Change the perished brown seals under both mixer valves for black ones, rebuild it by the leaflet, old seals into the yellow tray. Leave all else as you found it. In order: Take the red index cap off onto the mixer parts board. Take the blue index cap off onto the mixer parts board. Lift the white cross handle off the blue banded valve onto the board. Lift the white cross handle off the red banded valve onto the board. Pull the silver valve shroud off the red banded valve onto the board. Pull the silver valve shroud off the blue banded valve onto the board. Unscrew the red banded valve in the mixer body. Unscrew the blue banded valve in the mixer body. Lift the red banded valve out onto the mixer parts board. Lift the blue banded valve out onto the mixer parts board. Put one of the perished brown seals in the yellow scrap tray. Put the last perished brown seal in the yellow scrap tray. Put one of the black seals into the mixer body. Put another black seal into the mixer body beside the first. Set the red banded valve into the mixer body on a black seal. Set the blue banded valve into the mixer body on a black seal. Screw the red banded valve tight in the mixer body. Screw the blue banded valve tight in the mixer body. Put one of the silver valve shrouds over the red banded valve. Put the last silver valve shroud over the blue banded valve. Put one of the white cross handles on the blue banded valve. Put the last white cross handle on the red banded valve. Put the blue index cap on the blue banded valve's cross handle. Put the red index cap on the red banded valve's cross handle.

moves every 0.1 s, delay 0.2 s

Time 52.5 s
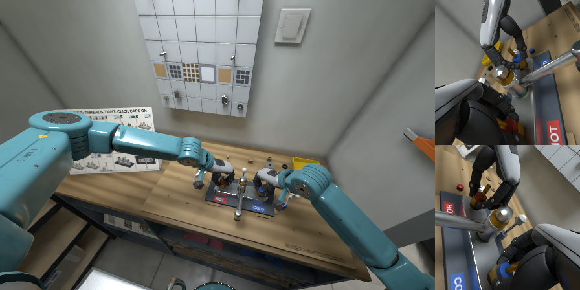C542 R543622323500600500453500588016t516531624i524562625m506562625e596596247 L506622332500600499409499459015t515469624i525440625m507437625e416549315

R500500500499448500500t504534484i497484494 L500500501500447500500e526524502
R500500500500445500500 L500500501501445500500
R499500500500444500500 L499500501501444500500
R499500500500448500500t502526490i498487496m499486494 L499500501500447500500t503474490i497512495m498513494e545519500
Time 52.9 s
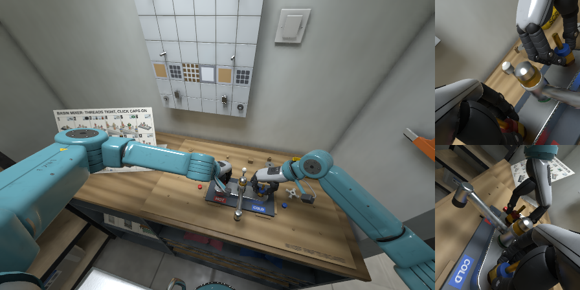C542 R543622323501600500407501536016t516531624i524562625m507562625e601587255 L506622332500600499458499409015t515469624i525440625m508437625e421559314

R499500499500466500500t500509498i499496499m500495499 L499500500500466501500t501491498i499504499m499505499
R499500499500490500500t500499500i500501500m500501500 L499500500500491501500t500501500i500499500m500499500
R499501499500521499500t500499500 L498500500500521501500t500501500i500498500
R500501500500544499500t500499500i500502500m500502500 L499501500500544500500t500501500i500498500m501498500
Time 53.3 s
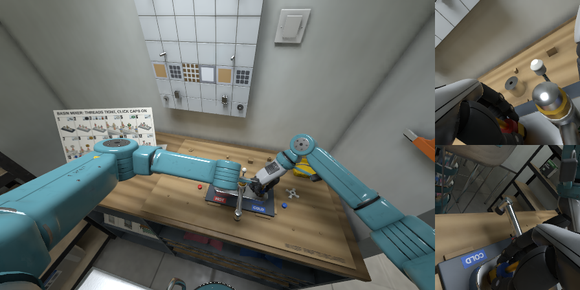C542 R543622323500600500403500476017t516530624i524562625m506562626e593580268 L506622333501600500517500402017t515470624i525440625m507437625e437567314

R500500500500554500500t500499500i500502500m500503500e520521463 L499500499500554500500t499501500i500498500m501497500e455478499
R500500500500556501500t500495500i500506500m500506500 L499500499500557500500t499504499i500494500m500494500
R500500500501557501500t500493499i500507500m500507499 L499500499499558500500t499506499i499491500m499494500e466474497
R500499500501555500500t500495499i500505500m500505499 L500500499499556499500t500505500m499496500e480466501
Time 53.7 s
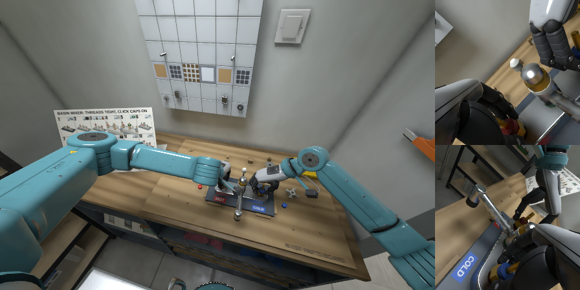C542 R543623323501600499407501538022t515528625i524565625m506565626e599585258 L506623333499600500457500410022t515473625i525436625m508434625e425562314

R500498500501545500500t500498500 L500499500500546498500i499496500
R500499501501534500500 L500498501500535498500
R500501500500529500500 L500499501500529499500t500499500i500501500
R499500500500528500500 L500499501500528500500t500499500
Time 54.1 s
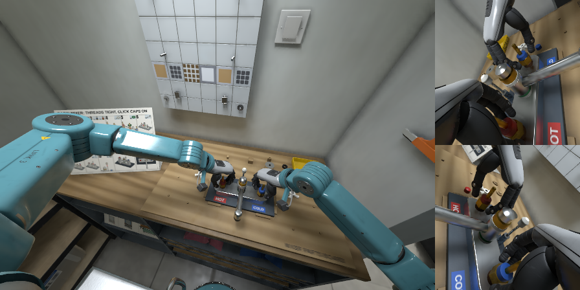C542 R543622323500600500456500590034t515522624i524571625m506571625e599593249 L506623332499600500408499461034t515478624i524428625m507429625e416550315

R500500500500528500500 L500499501500528500500
R499500500500529500500 L501499500500529499500e505519500
R499500500500529499500 L501500499500530500500e505531498
R499500500500532499500 L500501500500533500500
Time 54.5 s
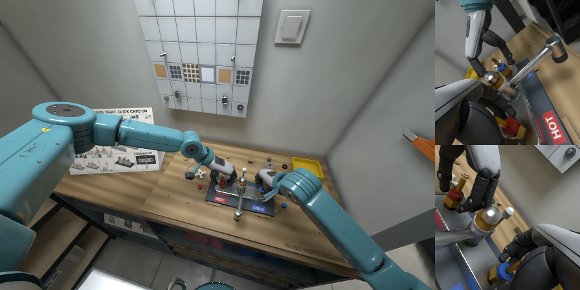C542 R543623323499600500496500600033t515523624i524571625m506571625e592598248 L506623333499600500400499502033t515477624i524429625m507429625e419545316

R500501500500542499500 L499500500500543500500
R500500500500545499500 L500499500500545500500
R500500500500528499500 L501500499499528499500
R500500500 L501500500500510500500
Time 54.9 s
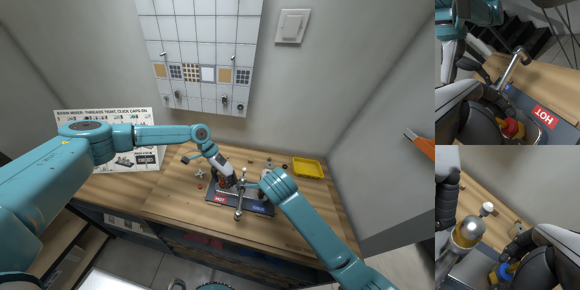C542 R543622323499600500549500587033t515523624i524571625m506571625e578602251 L506622333500600500416500554033t515477624i524429625m507429625e425555316

L500500500
R500500500500500500500
hold
Rt500505500i499496500m500497500 Lt500496500i500504500m499504500
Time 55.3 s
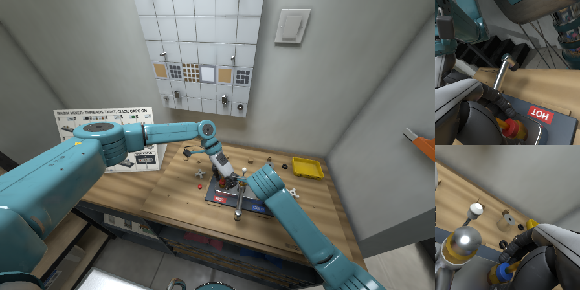C542 R543622323500600500562500578033t515523624i524571625m506571625e571603253 L506622332500600500426500567033t515477624i524429625m507429625e431557317

Rt500506500i499495500m500496500 Lt500495500i500505500m499505500
Rm500496500 Lt500495500i500505500
Rt500505500i500495500m500496500 Lt500495500i500505500m500505500
Rt500504500i500496500m500496500 Lt500495500i500505500m500505500
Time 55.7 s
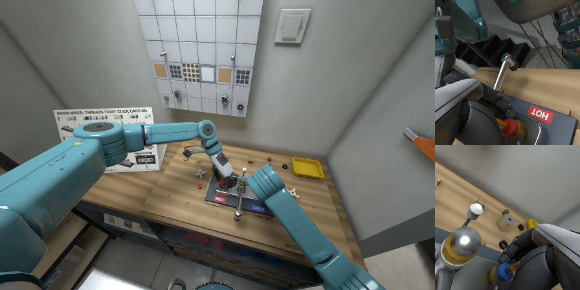C542 R543622323500600500563500578026t515527624i524567625m506568625e571603253 L506622332500600500426500567026t515474624i524433625m506433625e431557317

Rt500499500i500495500m500496500 Lt500501500i500505500m500505500
R500500500i501500500m500496501 Li500505500m501500500
Rm500496501 Lt500496499i499501499m500501499
Rt500503500i500498500m500500499 Lt501487497i499503499m500504498
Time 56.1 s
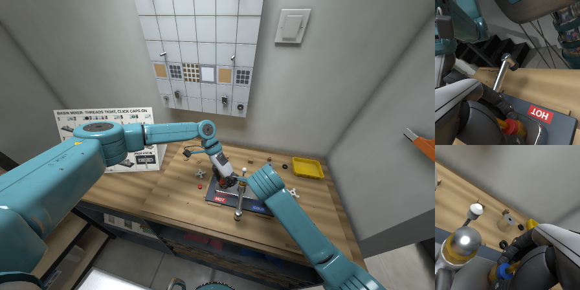C542 R543622323500600500563500578021t515528625i524564626m506564625e571603253 L506622332500600500426500567020t515473625i524438626m506437626e431557317

Rt501510498i499494499m500498498 Lt501483496i499505498m499507498
Rt501511497m500497497 Lt501485496i499506498
Ri499494498
R500500500500493500500t501511497i499494498m500495498 L500500500500493500500m500506497
